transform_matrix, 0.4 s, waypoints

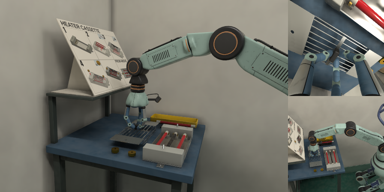R 624 -59 52, 1 -2 -100, -12 99 -2, 15, tips 0 -18 147, 12 8 145, -12 8 145. Base. Camera 215 718 345, 43 -88 -18, -90 -44 3
matrix: -0.993 -0.120 0.010 0.624 -0.121 0.993 -0.018 -0.059 -0.008 -0.019 -1.000 0.052; gripper: 0.015; thumb: 0.000 -0.018 0.147; index: 0.012 0.008 0.145; middle: -0.012 0.008 0.145
base: 0.000 0.000 0.000

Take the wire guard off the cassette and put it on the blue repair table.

matrix: -0.993 -0.120 0.012 0.624 -0.120 0.993 -0.018 -0.058 -0.010 -0.020 -1.000 0.045; gripper: 0.001; thumb: 0.000 -0.014 0.146; index: 0.012 0.006 0.145; middle: -0.012 0.006 0.145
